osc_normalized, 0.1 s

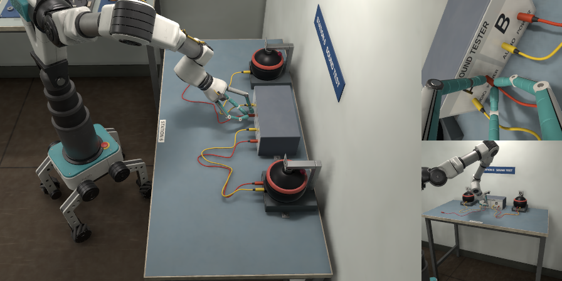R 461 -628 51, 54 -48 -70, -52 46 -72, 12, tips 0 -17 199, 9 6 198, -5 9 198. Base. Camera -284 -1325 1128, 40 49 -77, 77 -64 0

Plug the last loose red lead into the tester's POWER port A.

[-0.005, 0.001, -0.005, 0.000, 0.000, 0.000, 1.00, 0.000, 0.000, 0.000, 0.000, 0.000, 0.000, 0.000, 0.000, 0.000, 0.000, 0.000, 0.000]
